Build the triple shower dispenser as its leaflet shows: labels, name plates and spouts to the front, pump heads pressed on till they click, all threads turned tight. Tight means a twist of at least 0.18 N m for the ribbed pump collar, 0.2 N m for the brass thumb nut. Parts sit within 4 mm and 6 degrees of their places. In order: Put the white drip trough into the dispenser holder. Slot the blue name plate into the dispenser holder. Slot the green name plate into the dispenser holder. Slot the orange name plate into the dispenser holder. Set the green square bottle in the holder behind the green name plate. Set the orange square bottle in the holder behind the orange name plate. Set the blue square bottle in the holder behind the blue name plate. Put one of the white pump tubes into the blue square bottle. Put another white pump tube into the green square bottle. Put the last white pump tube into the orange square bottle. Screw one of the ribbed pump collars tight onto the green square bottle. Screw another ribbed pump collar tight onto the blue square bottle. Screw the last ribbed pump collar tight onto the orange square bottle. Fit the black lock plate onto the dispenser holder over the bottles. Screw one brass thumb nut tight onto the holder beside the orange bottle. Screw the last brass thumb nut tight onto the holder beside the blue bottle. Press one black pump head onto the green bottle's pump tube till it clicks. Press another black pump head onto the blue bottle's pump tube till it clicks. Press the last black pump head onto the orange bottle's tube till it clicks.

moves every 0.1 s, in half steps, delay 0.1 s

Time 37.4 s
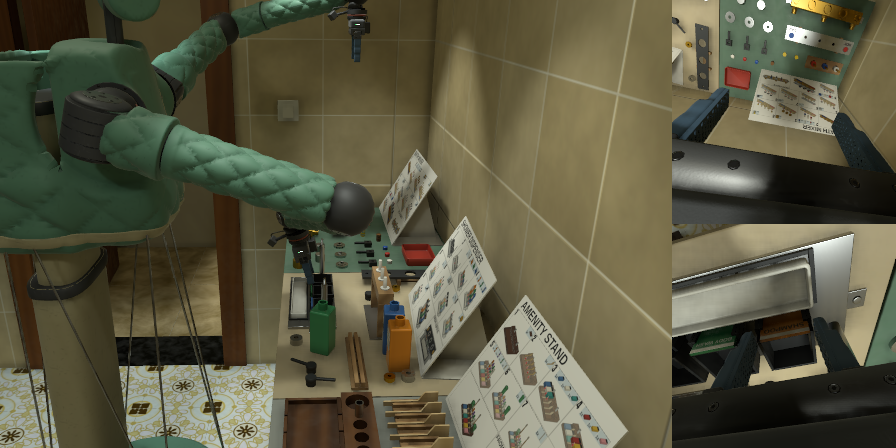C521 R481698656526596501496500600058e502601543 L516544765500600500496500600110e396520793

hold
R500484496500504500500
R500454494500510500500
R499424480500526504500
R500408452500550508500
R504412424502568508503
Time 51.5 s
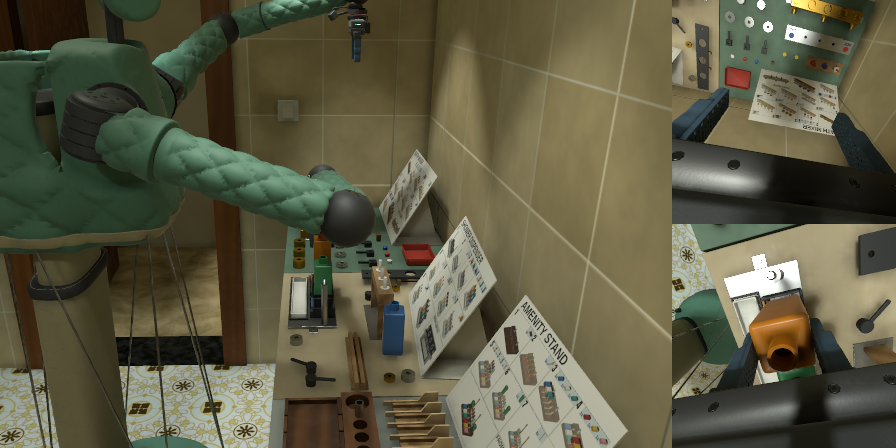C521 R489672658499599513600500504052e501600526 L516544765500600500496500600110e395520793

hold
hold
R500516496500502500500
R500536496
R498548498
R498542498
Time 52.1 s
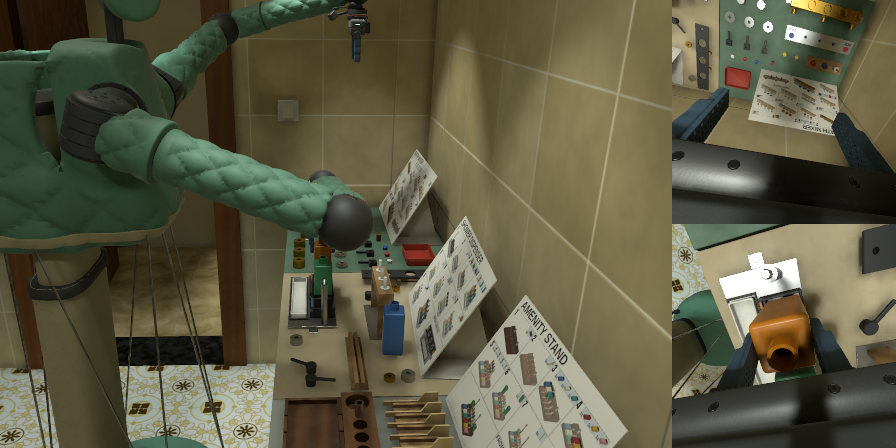C521 R489677657499599513600500503052e500602525 L516545765500600500496500600110e395520793

R498526498
R498512496
hold
hold
hold
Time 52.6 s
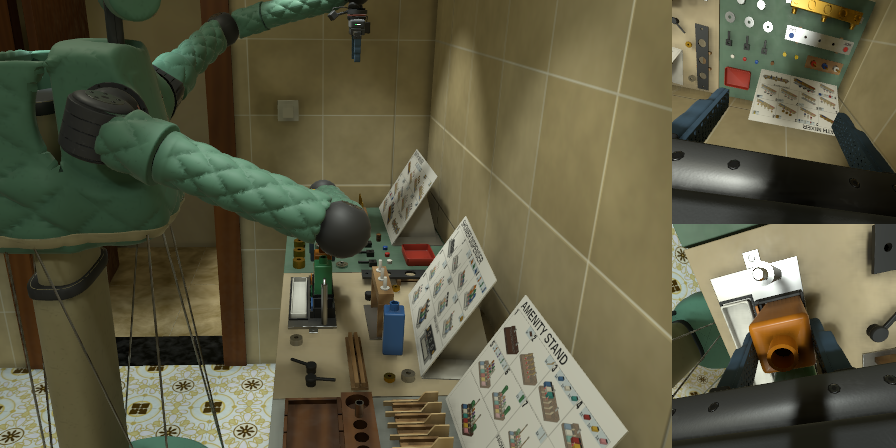C521 R489683657499599513600500503052e499606526 L516544765500600500496500600110e395520793

hold
R498498500500500500510
R498498500500500500508
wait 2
R498482496
R498454496
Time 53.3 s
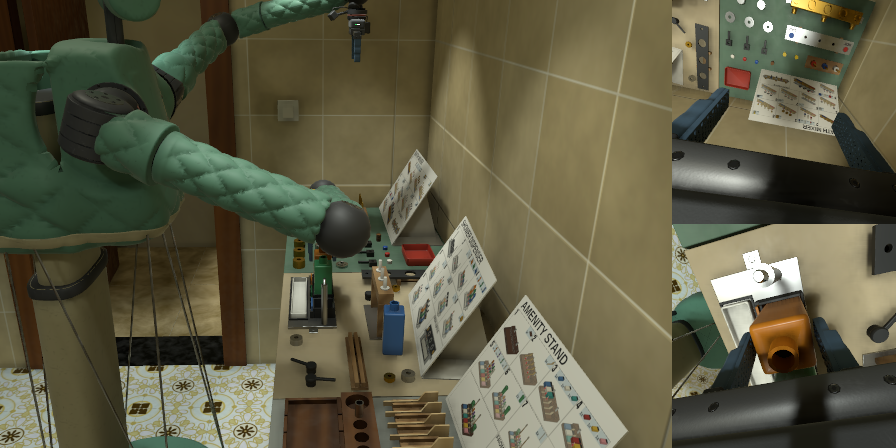C521 R489683657499599513600500503060e499606526 L516545765500600500497500600110e395520793

R500430494
R501418488
R516428463500502500500
R537448426496504500500e501458440
R553470397496504500503e492462418
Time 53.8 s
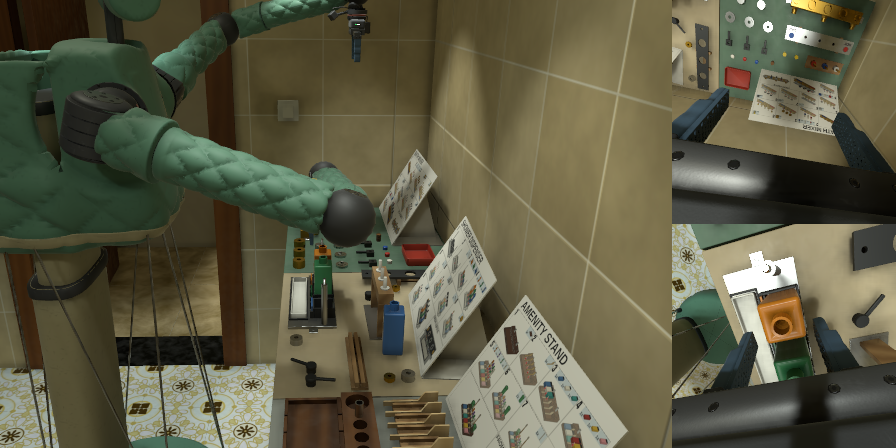C521 R491667654499599513600500503060e501598522 L516545766500600500497500600110e395520793

R557478387496502500500
R559484383494504500500
R559486385494504500500
R559488387494504500500
R557490387
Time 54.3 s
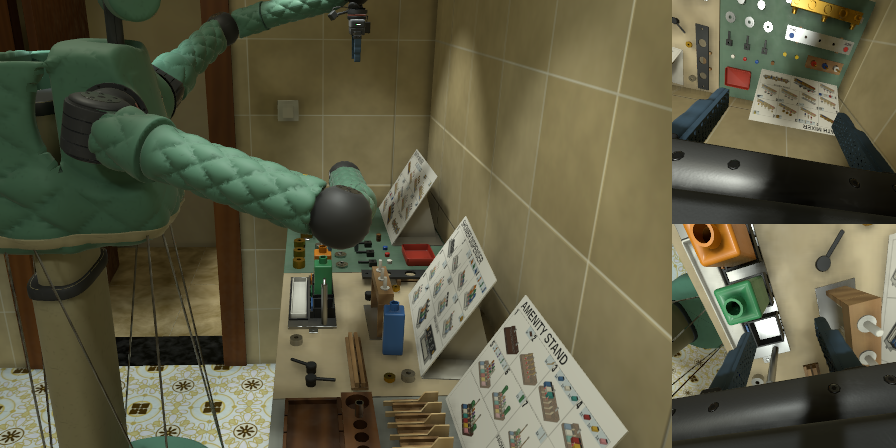C521 R506662626500600509600500499063e496589497 L516544765500600500497500600110e395521793

R559492385494504498500e471472427
R559494383494504498500
R557496389494504500503
R561500385494504500500
R559502387
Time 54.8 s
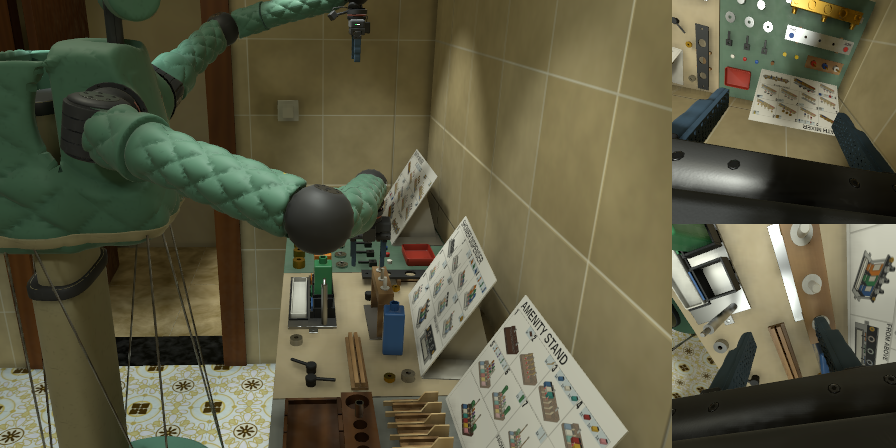C521 R521661597500600504600500496066e487582475 L516545765500600500496500600110e395521793

R557506387496502500500
R546518408496504500500
R529532441496502500500e494508494
R513534469e502510506
R504516490
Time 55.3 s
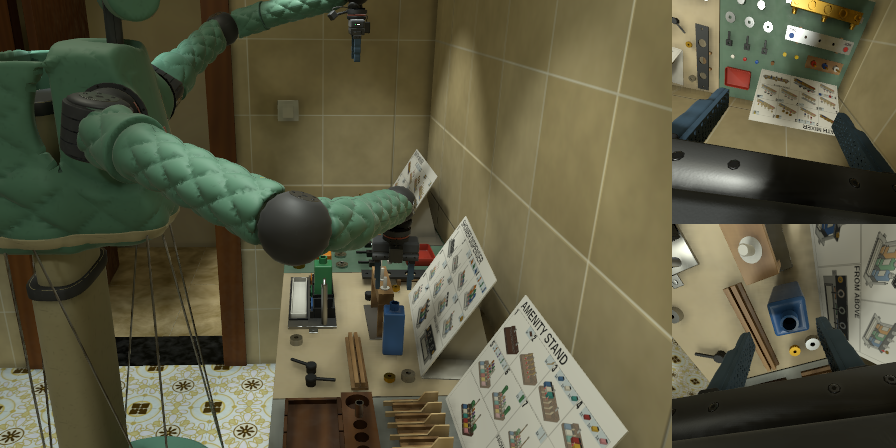C521 R534664574500600501600500494066e478581463 L516544765500600500496500600110e395521793

hold
hold
hold
hold
R498524498
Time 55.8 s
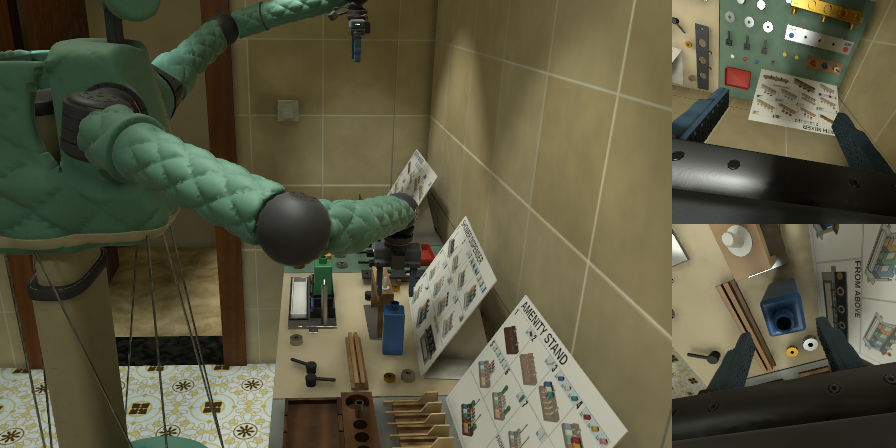C521 R535668572500600500600500494066e478581462 L516545766500600500496500600110e395521793

R498550498500502498500
R498560498
R498552498
R498546498500500500500
R496544498500500500460
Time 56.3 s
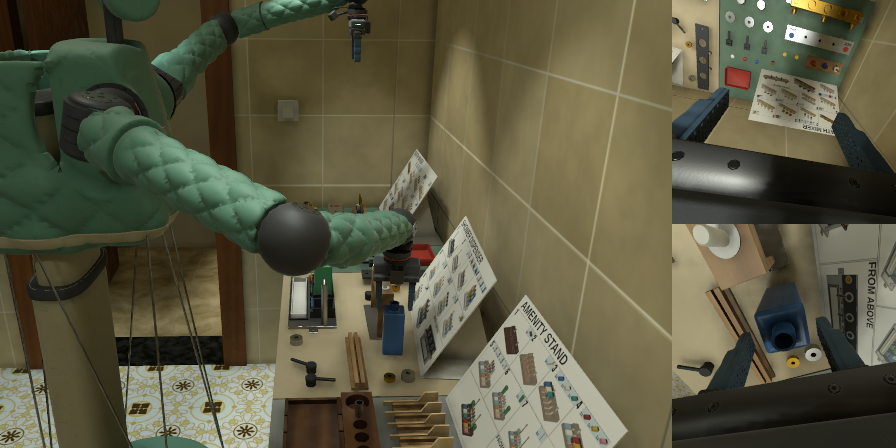C521 R536678572500600500600500493066e478587464 L516545765500600500497500600110e395521793

R498526498500500500460
R498508496500500500460
R498500498500500500490
R496496498500500498490
R492474496500500500490
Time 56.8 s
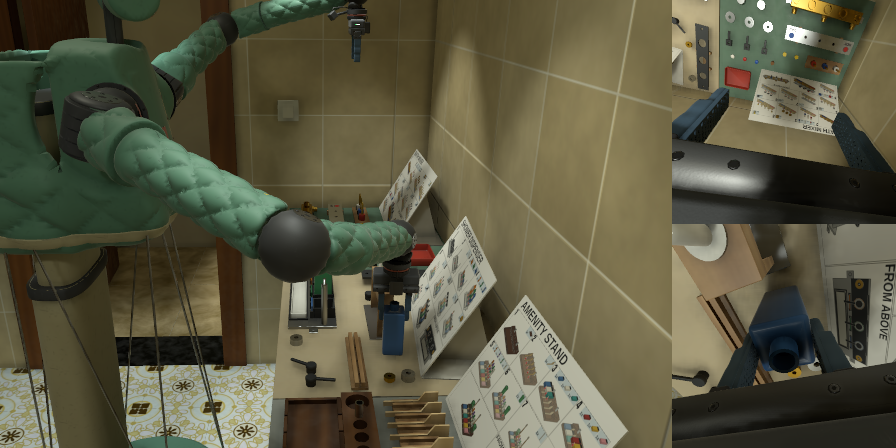C521 R535684572500600500600500493052e478590465 L516544765500600500496500600110e395521793

R482448497500498500500
R458422500e497464484
R430412503500498500500e493460478
R412406510500496500500e491464478
R409406516e495466486
